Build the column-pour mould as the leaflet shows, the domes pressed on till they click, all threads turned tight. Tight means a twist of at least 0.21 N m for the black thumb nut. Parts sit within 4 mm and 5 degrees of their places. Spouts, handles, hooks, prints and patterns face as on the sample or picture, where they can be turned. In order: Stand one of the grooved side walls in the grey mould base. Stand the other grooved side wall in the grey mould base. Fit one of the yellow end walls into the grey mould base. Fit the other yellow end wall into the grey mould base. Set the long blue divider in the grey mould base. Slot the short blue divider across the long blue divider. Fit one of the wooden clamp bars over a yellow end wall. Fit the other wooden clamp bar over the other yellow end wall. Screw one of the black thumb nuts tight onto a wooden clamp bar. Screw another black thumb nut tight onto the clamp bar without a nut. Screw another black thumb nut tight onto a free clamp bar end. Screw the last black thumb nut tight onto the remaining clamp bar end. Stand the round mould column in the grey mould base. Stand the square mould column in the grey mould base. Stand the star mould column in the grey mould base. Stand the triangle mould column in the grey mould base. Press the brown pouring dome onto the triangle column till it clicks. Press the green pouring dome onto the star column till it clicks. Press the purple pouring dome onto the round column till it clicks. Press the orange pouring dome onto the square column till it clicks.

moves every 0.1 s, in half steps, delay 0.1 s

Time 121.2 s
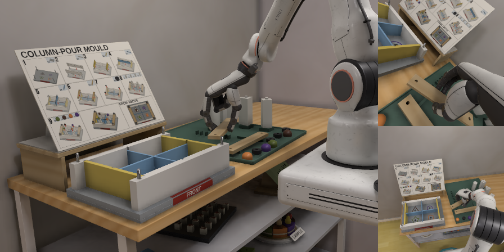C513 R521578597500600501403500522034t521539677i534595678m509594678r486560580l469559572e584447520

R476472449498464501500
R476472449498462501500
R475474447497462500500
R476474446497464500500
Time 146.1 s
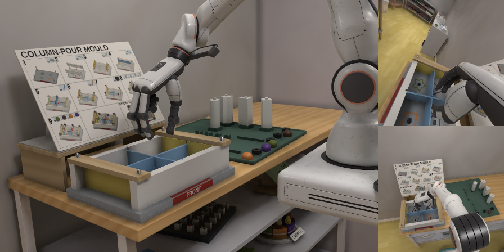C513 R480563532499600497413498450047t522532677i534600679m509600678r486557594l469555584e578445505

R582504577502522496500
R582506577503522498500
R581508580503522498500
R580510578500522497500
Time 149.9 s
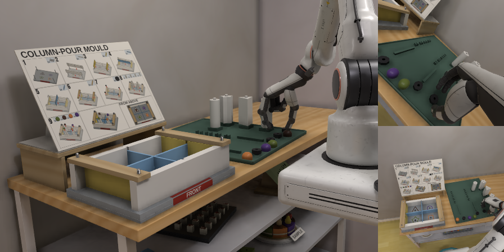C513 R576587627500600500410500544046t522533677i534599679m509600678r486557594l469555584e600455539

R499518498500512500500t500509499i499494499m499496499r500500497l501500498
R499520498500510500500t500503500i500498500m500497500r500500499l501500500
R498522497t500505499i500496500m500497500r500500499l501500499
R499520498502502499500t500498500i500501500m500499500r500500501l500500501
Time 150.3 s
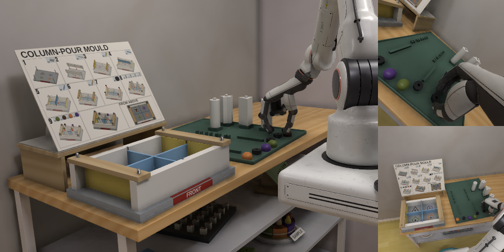C513 R575592626500600499413500550035t522539676i534595678m509596678r486557593l470555584e600456540

R499516498i500501500r500500501l500500501
R499510498
hold
hold
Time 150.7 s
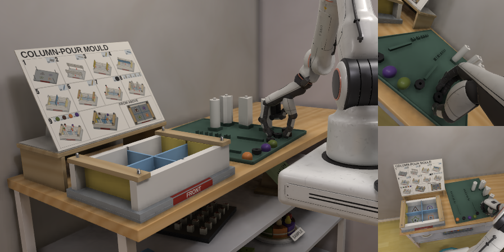C513 R575594627500600500413500550037t522537676i533595678m509595677r486557594l470555584e600457541

Rt500503501i500495500m500496501
hold
Rt500504500i500495500m500496500
Rt500506500i500495500m500494500
Ri500495500m500494500
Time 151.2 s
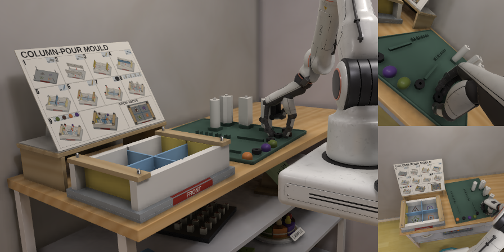C513 R575594626500600500413500550030t522539677i534590678m509590678r486557594l470555585e600457541

Rt499506500i500495500m500495500
Rt499508499m500494500
Rt500503499i500500499m500494500
hold
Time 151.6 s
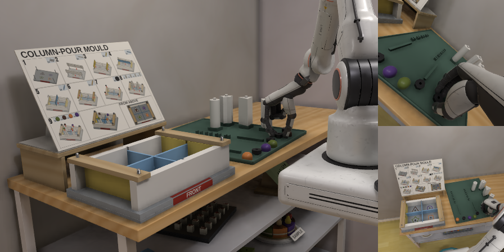C513 R575594626501600500414501550024t522540678i534587678m509583679r486557594l470555585e600457541

Rt500511498i499496499m500498499
Rt501522494i499490498m500494496r500500496l500501497
Rt502532490i498486496m499490494l501501496
R499500498t502533490i498486496m499488494r500500496
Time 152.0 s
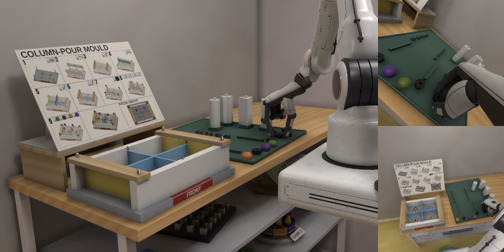C513 R575594626501600500413501550021t521542677i534585678m509583678r486557591l470556582e600457541

R499492498t503531490i497486495r500500496l501501496
R493484493501498502500r500500496
R484476487500496500500t503523494i498488496m500491496r500500496l501501497
R471470476500492500500t502521494r500501496l500501497
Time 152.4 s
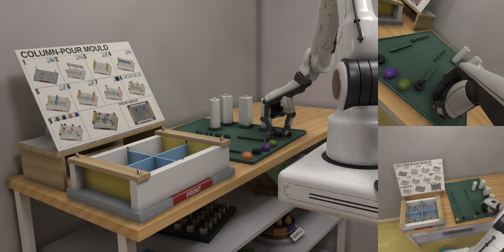C513 R574591625500600500413500549020t521543677i534586678m509583678r486557586l470557578e599455539

R458466466500488500500m500492496r500501496l500501497
R444464456500486500500r500501496l500501497
R430464447500482500500r499501496l500501497
R423468440498478501500t503523493m499491496
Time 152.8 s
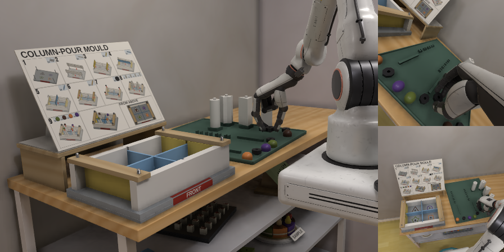C513 R562584617501600501408500539021t521542677i534586678m509583678r486558582l470559574e595451531

R417472434498476501500t503526492i497487495m499489495r499502498l500501498
R414474434498478501500t504529491i497485495m499488495
R414474434498478501500t504530490r500502499
R413474432498476501500i497484495r500502499
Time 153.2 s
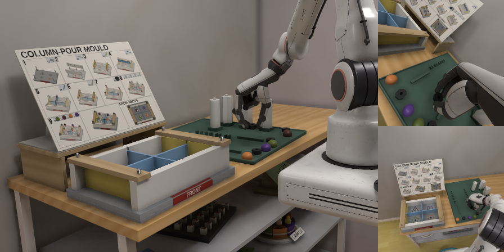C513 R544578603501600501403501523020t521543677i534586678m508583678r486560580l469560572e591447522

R414474434498476501500
R414474434498476504500
R413474432498476504500
R413474432498478501500
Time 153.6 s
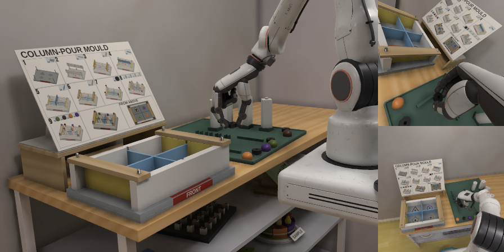C513 R525573588501600501400501505020t521543677i534586679m508583678r486561579l469560572e587445515

R413474432498478501500
R411474433498476504500
R411476433498476504500
R414478434498476501500
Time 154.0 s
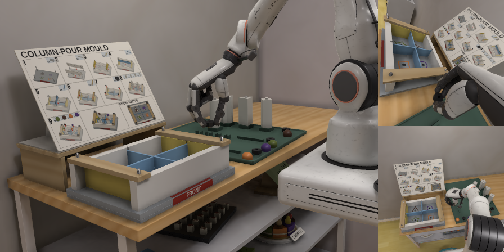C513 R506568574501600501401501488020t521543677i534586679m508583678r486561579l469560572e584445511

R414478434498476501500
R413480432498476504500
R413484432498478504500t504528491i497483494
R411486433497478502500
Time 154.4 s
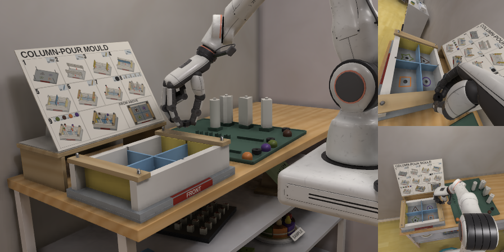C513 R488564559501600501404501471020t521543677i534586678m508583678r486561579l469560572e579446510

R411488433498476501500
R414492434500476503500
R414494434498476504500
R412496435498478504500
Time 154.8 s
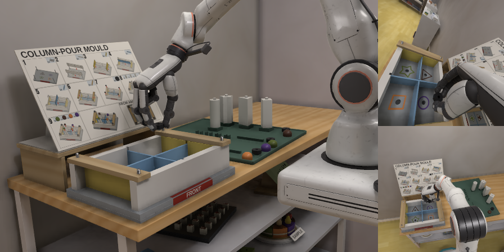C513 R469562545501600501411502454020t522543677i534586678m508583678r486561579l469560572e569448512

R410498432498476504500
R413498432500476503500
R413496432500476503500
R414496434498478504500
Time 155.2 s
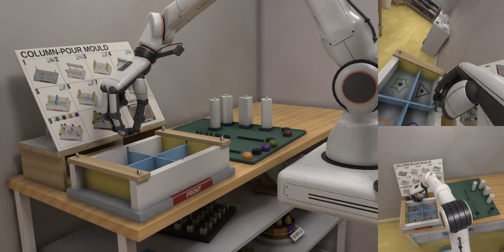C513 R449562530501600501421502439020t522543677i534586678m508583678r486561579l469560572e556454512

R414498434497478502500
R419500437498478501500i496482493
R430504447500482503500
R442504456498486504500
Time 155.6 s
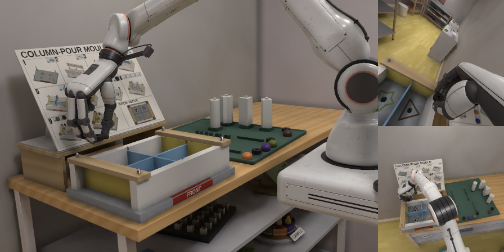C513 R431563517502600501432502427020t522543677i533586678m508583678r486561579l469560572e542463512

R455504468498488504500
R469504478500492503500
R484504487500496503500
R494502495500498503500
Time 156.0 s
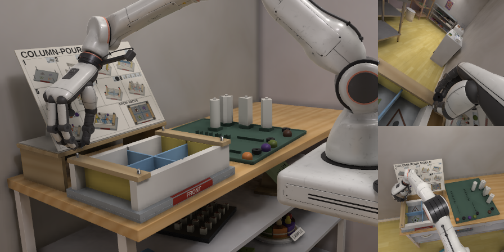C513 R424564511501600501437501422020t522543677i533586678m508583678r486561579l469560572e535469511

Rt503526492i498483494m500491496
Rt502520494i498486495m500493497
hold
R503498500498500501500
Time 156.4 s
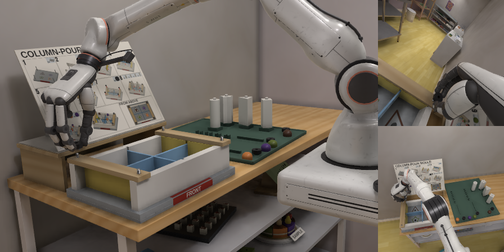C513 R423564511500600500437500422021t521542677i533586678m509583678r486561579l469560572e535469511

Rt503521494
hold
R503498500
R501500502
R500504500498500501500
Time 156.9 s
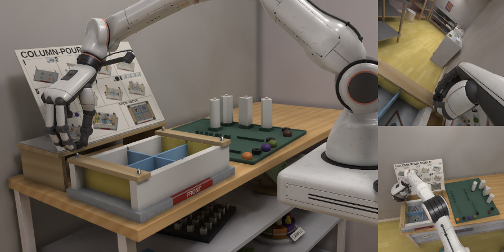C513 R423565511500600500437500422021t521542677i533586678m509583678r486561579l469560572e535469511

R500508500496500501500
R503510500
R503510500498500501500
R503508498
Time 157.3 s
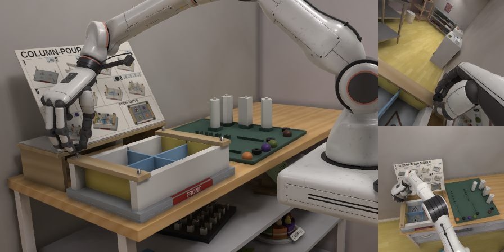C513 R423567511500600498437498422021t521542677i533586678m509583678r486561579l469560572e534470512

R503506500
Rt503524494i498485495m500492497
Rt503527492i498484494m500491496
Rt503529491i497482494m500490495
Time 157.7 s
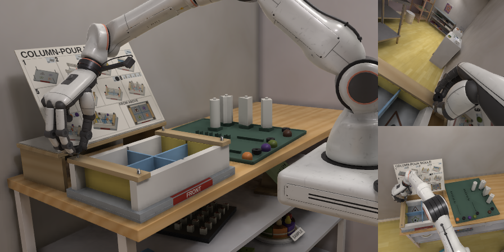C513 R423567511499600498437498422021t521542677i534585678m509583678r486561579l469560572e534470512

hold
Rt504529491
R504504499m499490496
R504500499
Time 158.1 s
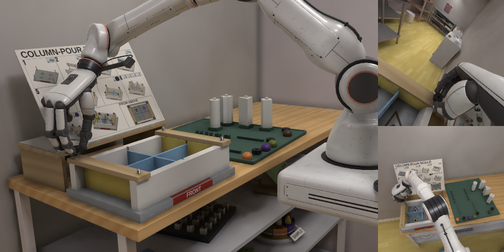C513 R423567511499600498437498422020t521542677i534585678m509582677r486561579l469560572e534470512

R504496499
R504492499
R503490500t504526492i497484494m499491496
Rt503521494i498486495m500494497
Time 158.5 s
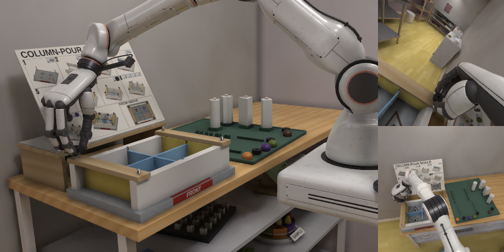C513 R423566510499600498437498422020t521542677i534585678m509582678r486561579l469560572e534470512

hold
hold
Ri497486495
hold
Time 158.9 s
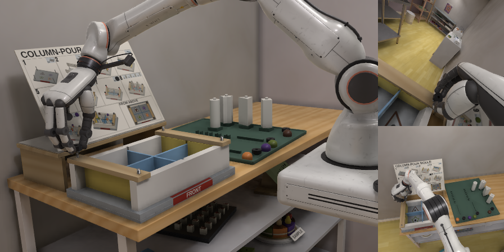C513 R423566511499600498437498422021t521542677i534585678m509583678r486561579l469560572e534470512

R506496501
R507496503
hold
hold
hold
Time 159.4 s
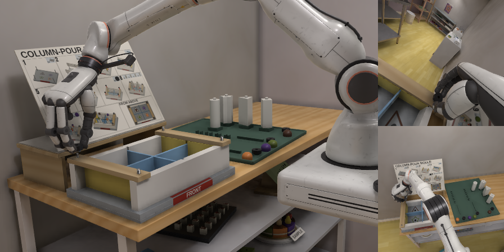C513 R423566511499600498437498422021t521542677i534585678m509583678r486561579l469560572e534470512

R502500499497500500500
R502502499
R503506500497500500500
R503506500
R503506500
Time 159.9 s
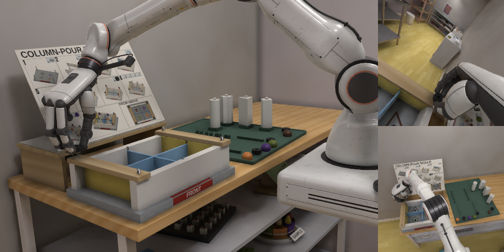C513 R423567511500600496437497422021t521542677i534585678m509583678r486561579l469560572e534471513

R503504500
hold
hold
Rt504521495m499494498
